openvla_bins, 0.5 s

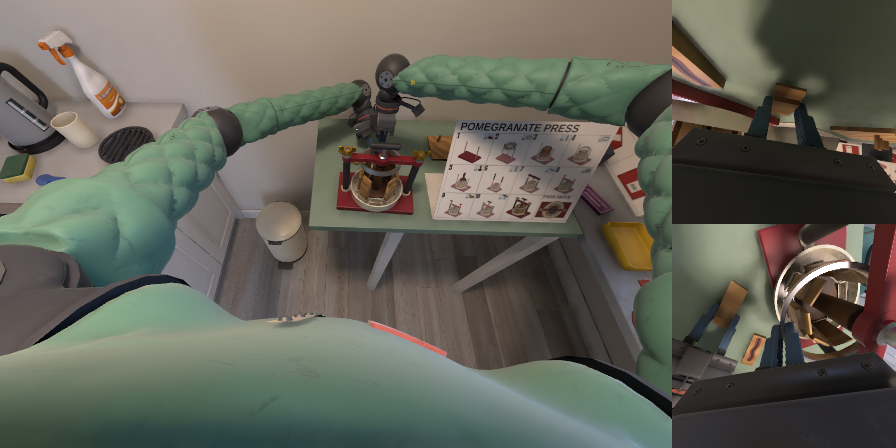R 139 -240 793, -2 65 76, -9 76 -65, 6. L 162 -269 938, 41 85 34, 81 -51 28, 31. Base. Camera 715, 0 -48 -88

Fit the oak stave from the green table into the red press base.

128 128 128 128 128 128 0 127 121 116 128 128 128 0 128 128 128
